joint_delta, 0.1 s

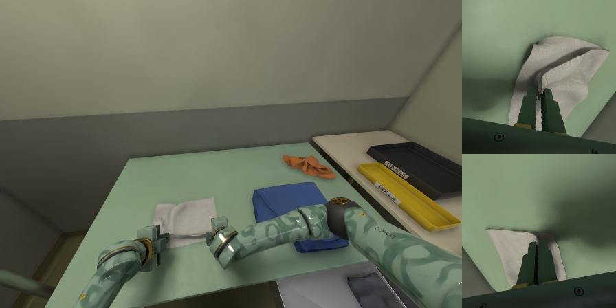R joints 60 18 -100 107 41 -92 36, 423 4 828, 58 15 -80, -81 0 -59, 2. L joints -1 23 -20 122 34 -82 -39, 423 186 830, 58 -17 -80, 81 2 59, 9. Torso joints 357. Base. Head -8 38. Camera 145 -12 1406, 78 -11 -62, -14 -99 0

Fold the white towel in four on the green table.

R500500500500500500500502 L498500499504499498502509 B500500500
